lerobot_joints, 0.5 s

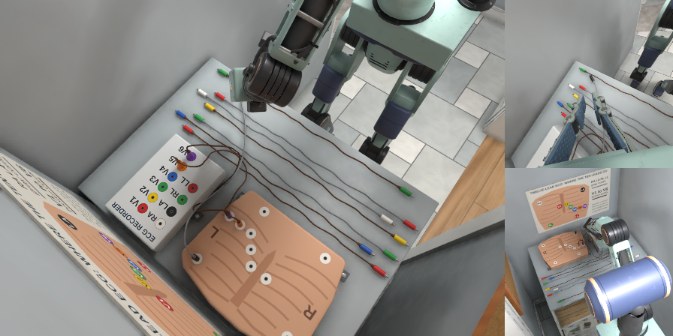R joints 1 33 -3 101 -34 66 -27, 455 -173 155, -27 -52 -81, -71 67 -20, 18. Torso joints 394. Base. Camera 800 171 828, -28 -28 -92, -61 79 -5
{"j1.pos": 0.9, "j2.pos": 33.3, "j3.pos": -2.9, "j4.pos": 100.8, "j5.pos": -34.2, "j6.pos": 66.2, "j7.pos": -27.0, "grip.pos": 13, "t1.pos": 393.5, "forward.pos": 0.0, "left.pos": 0.0, "turn_left.pos": 0.0}

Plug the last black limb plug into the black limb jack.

{"j1.pos": -3.1, "j2.pos": 47.6, "j3.pos": -4.4, "j4.pos": 101.7, "j5.pos": -44.8, "j6.pos": 67.1, "j7.pos": -27.8, "grip.pos": 13, "t1.pos": 394.4, "forward.pos": 0.1, "left.pos": 0.1, "turn_left.pos": 0.0}
